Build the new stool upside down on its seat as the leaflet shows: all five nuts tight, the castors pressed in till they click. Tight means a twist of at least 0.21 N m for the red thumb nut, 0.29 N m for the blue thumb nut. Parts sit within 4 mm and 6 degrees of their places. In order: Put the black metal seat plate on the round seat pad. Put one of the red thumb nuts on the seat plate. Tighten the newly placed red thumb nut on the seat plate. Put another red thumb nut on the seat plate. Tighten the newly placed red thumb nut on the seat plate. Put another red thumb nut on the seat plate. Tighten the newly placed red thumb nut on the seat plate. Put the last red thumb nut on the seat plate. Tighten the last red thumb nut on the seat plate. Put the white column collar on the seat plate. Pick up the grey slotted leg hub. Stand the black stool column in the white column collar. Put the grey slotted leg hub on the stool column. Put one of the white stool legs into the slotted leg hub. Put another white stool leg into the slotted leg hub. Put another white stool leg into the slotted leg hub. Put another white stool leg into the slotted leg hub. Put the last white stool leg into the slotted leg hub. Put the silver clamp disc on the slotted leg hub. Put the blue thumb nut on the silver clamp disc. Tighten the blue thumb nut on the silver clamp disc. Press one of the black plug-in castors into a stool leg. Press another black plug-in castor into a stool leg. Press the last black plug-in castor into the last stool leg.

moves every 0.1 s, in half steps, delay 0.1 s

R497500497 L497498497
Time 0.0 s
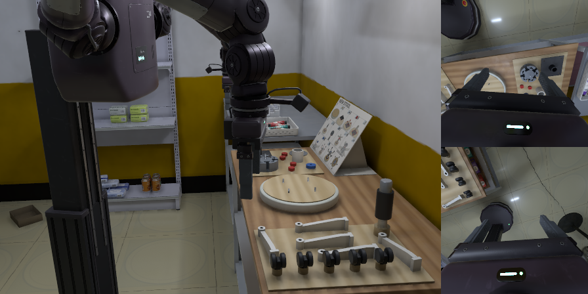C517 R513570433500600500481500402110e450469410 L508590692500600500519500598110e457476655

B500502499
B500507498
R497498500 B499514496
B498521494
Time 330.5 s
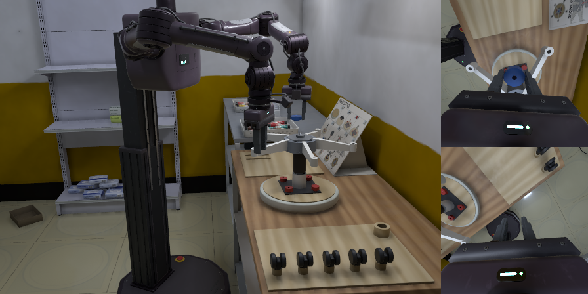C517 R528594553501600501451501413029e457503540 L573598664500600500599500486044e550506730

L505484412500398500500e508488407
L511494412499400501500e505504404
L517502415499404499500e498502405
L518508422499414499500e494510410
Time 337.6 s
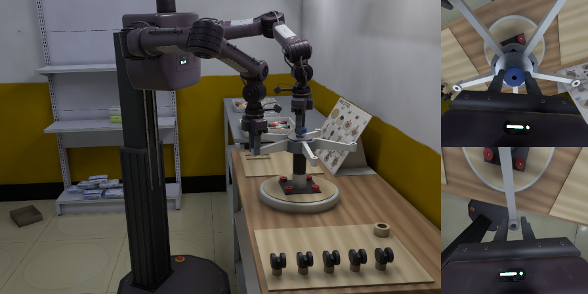C517 R528616614500600500537500407024e489512562 L572602632500600500537500593044e552507699

R499500501500500500497
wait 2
L499500501500548500500e496484487
L499500501500596500500
L499500501500614500500
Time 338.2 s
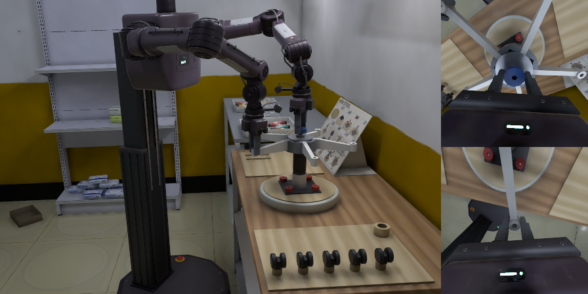C517 R528616614500600500537500407024e489512562 L572602632500600500559500580044e552506699

L499500501500614500500e493476484
L499500501500614500500
L499500501500614500500
L499500501500614500500
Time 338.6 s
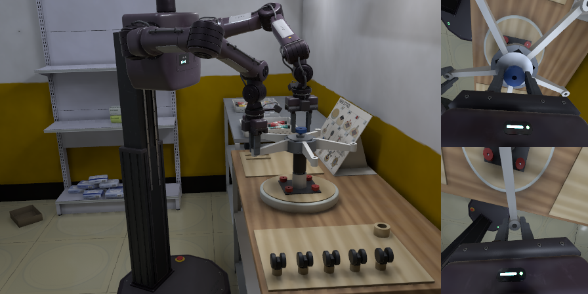C517 R528616614500600500537500407024e489512562 L572602632500600500600500506044e550500696

L499500501500614500500e497498492
L500500500500614500500
L500500500500614500500e500506492
L500500500500614500500e503514494
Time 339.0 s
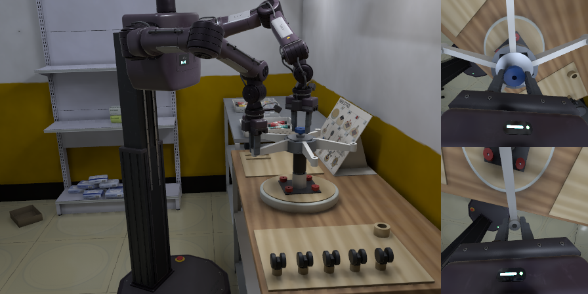C517 R528616614500600500537500407024e489512562 L572602632500600500569500428044e549497695

L500500500500614500500e501510496
L497500500500614500500e499502493
L497500500500614500500e499502493
L499500499500614500500e500506494
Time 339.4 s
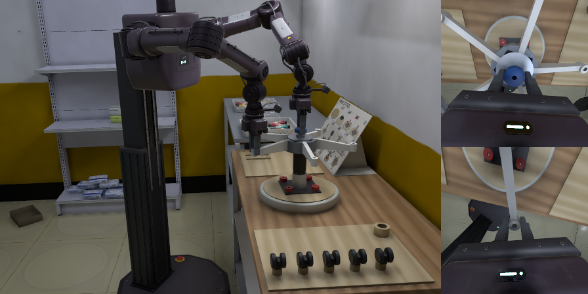C517 R528616614500600500537500407024e489512562 L572603632500600500489500401044e549498695

L497500500500614500500e500506492
L497500500500614500500e500506492
L497500500500614500500e500506494
L497500500500614500500e499504493
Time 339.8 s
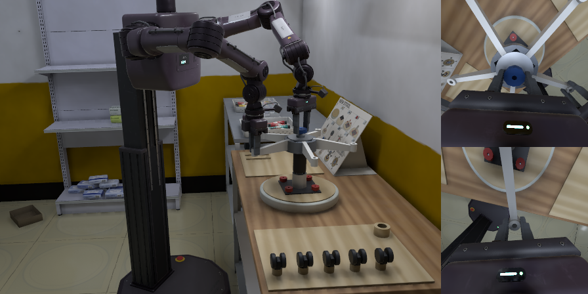C517 R528616614500600500537500407024e489512562 L572603632500600500417500445044e549498695

L497500500500614500500e497498492
L496500501500614500500e500504494
L496500501500616500500e501508496
L496500501500616500500
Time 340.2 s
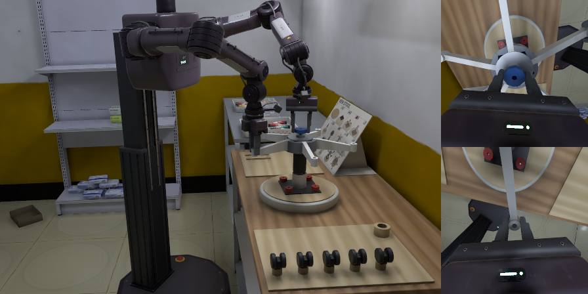C517 R528616614500600500537500407024e489512562 L572603632500600500404500528044e549498694

L496500501500614500500
L496500501500614500500
L496500501500606500512
L497500503500566500500
